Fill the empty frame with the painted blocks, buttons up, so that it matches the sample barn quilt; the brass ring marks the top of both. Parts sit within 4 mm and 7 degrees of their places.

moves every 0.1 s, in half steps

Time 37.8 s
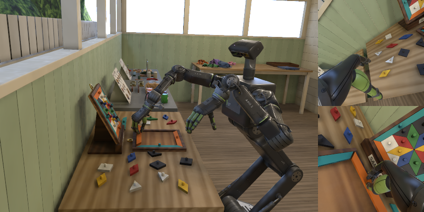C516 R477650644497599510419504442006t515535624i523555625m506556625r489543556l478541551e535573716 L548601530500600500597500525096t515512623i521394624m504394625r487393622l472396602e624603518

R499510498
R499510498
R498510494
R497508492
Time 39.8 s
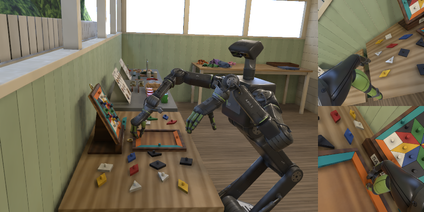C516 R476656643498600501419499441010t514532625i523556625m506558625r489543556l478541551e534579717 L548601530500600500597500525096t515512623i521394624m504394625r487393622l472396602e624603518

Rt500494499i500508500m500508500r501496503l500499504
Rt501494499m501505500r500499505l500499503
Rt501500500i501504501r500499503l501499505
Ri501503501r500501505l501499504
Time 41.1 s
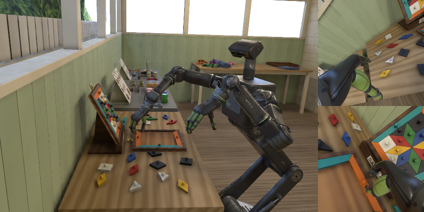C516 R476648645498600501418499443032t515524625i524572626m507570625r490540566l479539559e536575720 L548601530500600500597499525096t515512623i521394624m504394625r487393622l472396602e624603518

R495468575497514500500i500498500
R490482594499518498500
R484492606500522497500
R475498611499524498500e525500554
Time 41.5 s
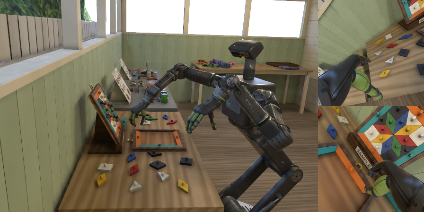C516 R473644665499600500411499455031t515524625i524570625m507570625r490540566l479539559e541572734 L548601530500600500597500525096t515512623i521394624m504394625r487393622l472396602e624603518

R470500610499522498500e524502547
R464498610500522500500e521506540
R459496606500524500500
R452498604500524500500
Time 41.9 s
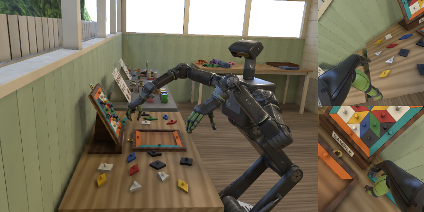C516 R465644688499600499404499471031t515524625i524570626m507570625r490540566l479539559e546573743 L548601530500600500597500525096t515512623i521394624m504394625r487393622l472396602e624603518

R445500602500522497500
R445498592500522497500
R448498579500520500500e488512484
R457506562501516502500
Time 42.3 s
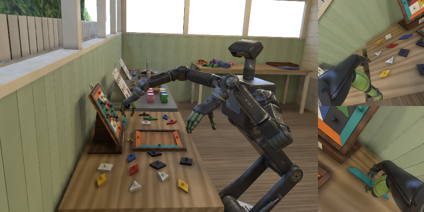C516 R453644708501600498401501487031t515524625i524570626m507570625r490540566l479539559e545577742 L548601530501600500597500525096t515512623i521394624m504394625r487393622l472396602e624603518

R466522544501512502500
R475532533501508502500
R485530520501504502500
R492520509
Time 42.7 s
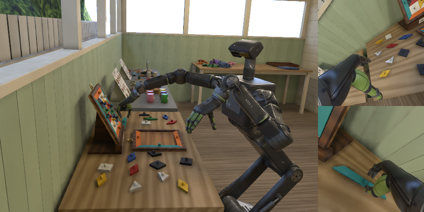C516 R447649715500600499400500493031t515524625i524570626m507570625r490540566l479539559e542583739 L548601530501600500597500525096t515512623i521394624m504394625r487393622l472396602e624603518

R498512504498502501500
R501506502
hold
hold
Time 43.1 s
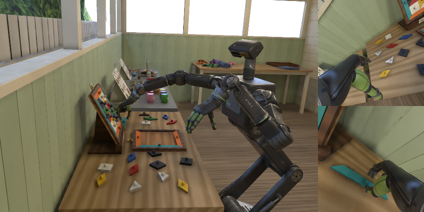C516 R446652716500600498400500494031t515524625i524570626m507570625r490540566l479539559e542584738 L548601530501600500597500525096t515512623i521394624m504394625r487393622l472396602e624603518

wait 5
R504498499
hold
hold
hold
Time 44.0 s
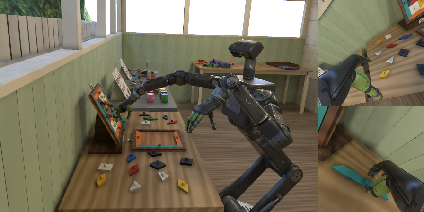C516 R446652716500600498400500494031t515524625i524570626m507570625r490540566l479539559e542584738 L548601530501600500597500525096t515512623i521394624m504394625r487393622l472396602e624603518

R500504500t500506500i500494500m500495500
R500512500
R502520499t500506500i500494500m500495500
R502522499t500505500i500494500m500495500
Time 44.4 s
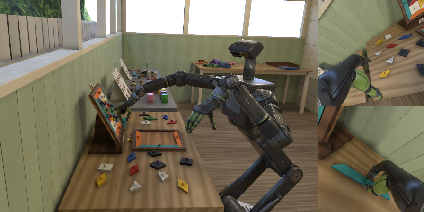C516 R446656716500600498400500494019t515530625i524564626m507565625r490540566l479539559e541586738 L548601530501600500597500525096t515512623i521394624m504394625r487393622l472396602e624603518

R503516500t500504500i500494500m500495500
R503506500501500502500t500505500i500494500m500495500
Rt500505500i500494500m500495500
Rt500505500i500494500m500495500
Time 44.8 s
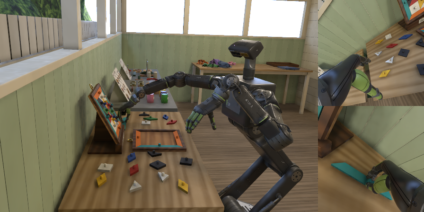C516 R446658716500600499400499494008t515535625i524557626m507559626r490540566l479539559e541587737 L548601530501600500597500525096t515512623i521394624m504394625r487393622l472396602e624603518

Rt500500499i499493500m500499500
Rt500505498i499497499m500498499
R501498502t501510497i498497498m499496498r500500498l500500498
Rt501511497i499498497r500500497l501500497
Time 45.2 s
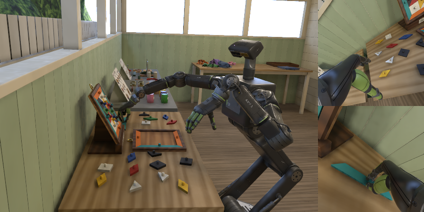C516 R446658716500600499400499494006t515535625i523553626m506558625r490540565l479539559e541587737 L548601530501600500597500525096t515512623i521394624m504394625r487393622l472396602e624603518

Ri500500498r500500497
Ri500498498r500500497l501501497
Rt501508498m500496498r500500497
Ri499497499m500495498r500500497l500500498
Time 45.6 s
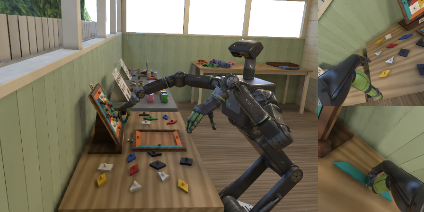C516 R446658716500600499400499494005t515537624i524554626m506559626r490540561l479540555e541587737 L548601530501600500597500525096t515512623i521394624m504394625r487393622l472396602e624603518

R503494500r500500497l500500498
R502474499
R503452498500498500500
R513442490500490500500r500501498l500501498
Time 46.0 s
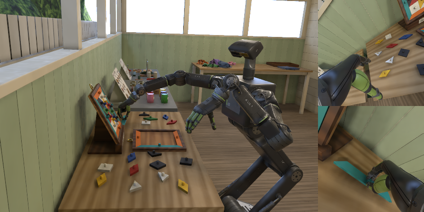C516 R446651715500600499400500493005t515537624i524555625m506559626r490540559l479540553e542585738 L548601530501600500597499525096t515512623i521394624m504394625r487393622l472396602e624603518

R529448482502480499500e517468525
R546458469503466500500e523474535
R559472456503454500500m500495497r499501499l500501499e529484541
R570486447503444500500t501508497m500494497e528496539
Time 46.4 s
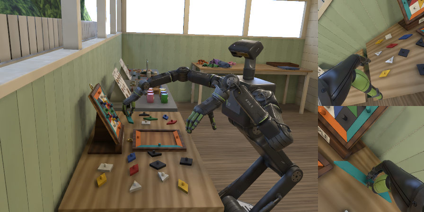C516 R457644708499600501406499465005t515537624i524555625m506559625r490541557l478541551e547579746 L548601530500600500597500525096t515512623i521394624m504394625r487393622l472396602e624603518

R578494441501436502500t501509497i499496498r499502499e526502536
R583498440501434502500e522510531
R583498440501434502500
R583498440501436502500
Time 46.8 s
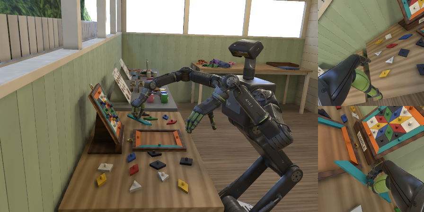C516 R474643695496600502434499425005t515537624i524554625m506559625r490543556l478542551e552580753 L548601530501600500597499525096t515512623i521394624m504394625r487393622l472396602e624603518

R583500440501436502500
R584498439501434502500
R583500440500434503500
R572500449498442501500
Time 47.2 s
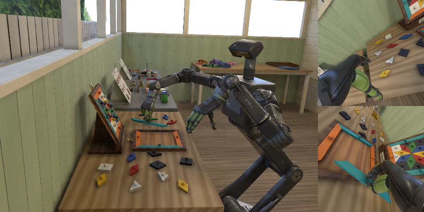C516 R490643683492600501471498404005t515537624i524554625m506559625r490543556l478542551e554583755 L548601530501600500597499525096t515512623i521394624m504394625r487393622l472396602e624603518

R562500456498452501500e494500492
R550498463498462501500e489498489
R537498473500470500500
R525502483500480500500t500508498i499497500
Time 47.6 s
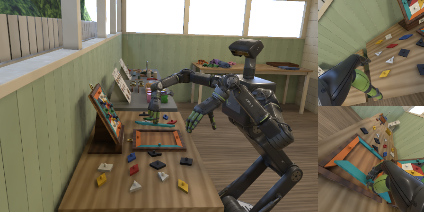C516 R501644674491600498503498400005t515537624i524554625m506559625r490543556l478542551e552584754 L548601530500600500597500525096t515512623i521394624m504394625r487393622l472396602e625602518

R517508492500490500500t500506498i499498500m500495498
R508512497499496498500r500500501l500500501
R503518500
R501516502500500500500
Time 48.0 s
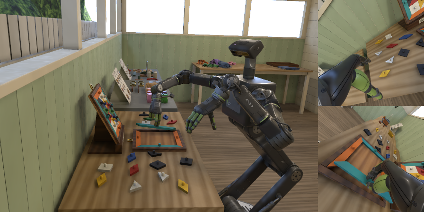C516 R502647674492600497506498400006t515536624i523555626m506559625r490543557l478542552e552585753 L548601530500600500597500525096t515512623i521394624m504394625r487393622l472396602e625602518

R501510502
hold
R501500502
hold
hold
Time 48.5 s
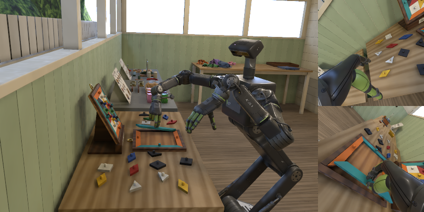C516 R502648674492600498506498400006t515536624i523555626m506559625r490543557l478542552e552586753 L548601530500600500597500525096t515512623i521394624m504394625r487393622l472396602e625602518

hold
R501498502498496501500
R501498502498494501500
R502498503498492501500
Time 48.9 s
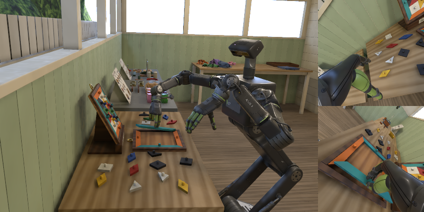C516 R502648674491600497508497400006t515536624i523555626m506559625r490543557l478542552e552586753 L548601530500600500597500525096t515512623i521394624m504394625r487393622l472396602e625602518

R502498503498490501500
R502500503498492501500
Rt499506498i500498499
R502502503500498500500
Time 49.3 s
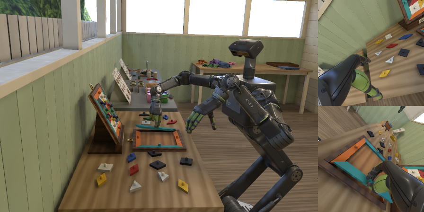C516 R502649674491599495514496401006t515536624i524555625m506559625r490543557l478542552e552587753 L548601530501600500597500525096t515512623i521394624m504394625r487393622l472396602e625602518

R502506503
R504508502
R507510502
R509510505
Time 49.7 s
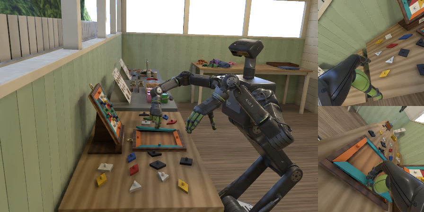C516 R503651675491599495514497401006t515536624i524554625m506559625r490543557l478542552e552588753 L548601530501600500597500525096t515512623i521394624m504394625r487393622l472396602e625602518

R511510507
R508508507500500497500t500507498
R502508503501500494500
R498508501501500492500r500500499
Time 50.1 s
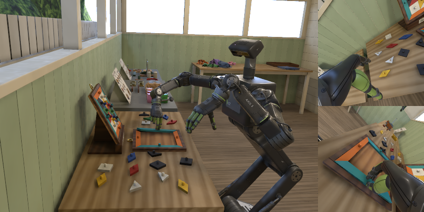C516 R504653675494600496514496401006t515536624i524555625m506559625r490543557l478542552e552589753 L548601530500600500597500525096t515512623i521394624m504394625r487393622l472396602e625602518

R498508501500500490500t499508498i499497499
R497508502501500492500l501500499
R498508501501500494500r500501499
R498504501m500494498
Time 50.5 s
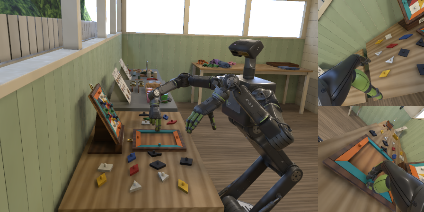C516 R504656675500600496514496401005t515537624i524555625m506559625r490543556l478542551e550591751 L548601530500600500597500525096t515512623i521394624m504394625r487393622l472396602e625602518

Rm500494497
R501498502
Rm500493497
Rt500508497
Rt500509497
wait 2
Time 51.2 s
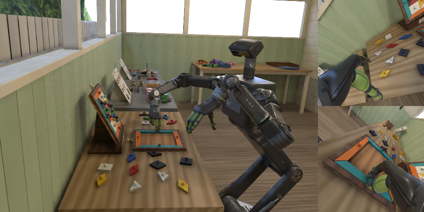C516 R503656675500600496514496401005t515537624i524555625m506559625r490543556l478542551e550591751 L548601530501600500597500525096t515512623i521394624m504394625r487393622l472396602e625602518

hold
R500500503
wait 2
R501498504500498500500
hold
